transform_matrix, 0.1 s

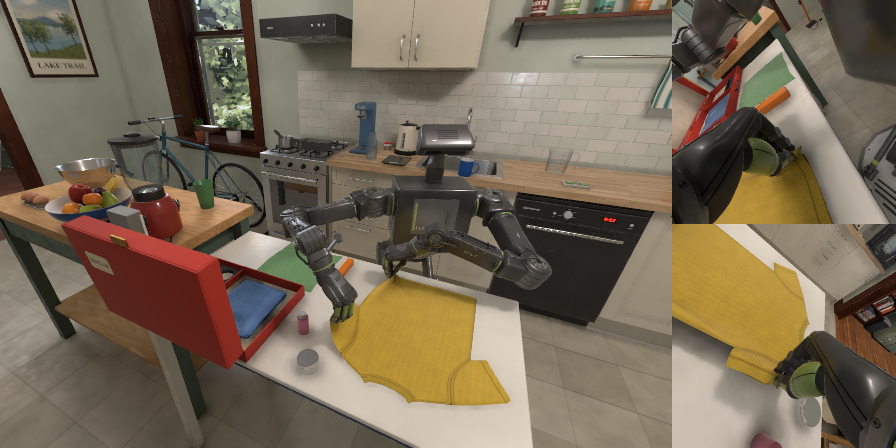R 492 -340 882, -2 -9 -100, 55 83 -9, 0, tips 15 40 125, 22 51 126, 4 50 126, -13 47 121, -27 49 109. L 227 -160 838, -4 -11 -99, 33 94 -11, 0, tips 15 -39 124, 22 -50 126, 3 -47 125, -13 -47 121, -27 -49 110. Base. Camera 1112 -336 1469, -89 -3 -45, -3 100 1
right matrix: -0.835 0.550 -0.023 0.492 0.549 0.831 -0.088 -0.340 -0.029 -0.086 -0.996 0.882; gripper: 0.000; thumb: 0.015 0.040 0.125; index: 0.022 0.051 0.126; middle: 0.004 0.050 0.126; ring: -0.013 0.047 0.121; little: -0.027 0.049 0.109
left matrix: -0.942 0.335 -0.037 0.227 0.337 0.936 -0.106 -0.160 -0.001 -0.113 -0.994 0.838; gripper: 0.000; thumb: 0.015 -0.039 0.124; index: 0.022 -0.050 0.126; middle: 0.003 -0.047 0.125; ring: -0.013 -0.047 0.121; little: -0.027 -0.049 0.110
base: 0.000 0.000 0.000

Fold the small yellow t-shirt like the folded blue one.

right matrix: -0.849 0.527 -0.030 0.498 0.527 0.843 -0.111 -0.327 -0.033 -0.110 -0.993 0.897; thumb: 0.022 0.085 0.096; index: 0.018 0.024 0.112; middle: 0.005 0.036 0.118; ring: -0.012 0.047 0.121
left matrix: -0.942 0.333 -0.047 0.228 0.337 0.933 -0.128 -0.155 0.001 -0.137 -0.991 0.842; thumb: 0.022 -0.082 0.097; index: 0.018 -0.024 0.112; middle: 0.006 -0.035 0.118; ring: -0.012 -0.047 0.122; little: -0.028 -0.049 0.109
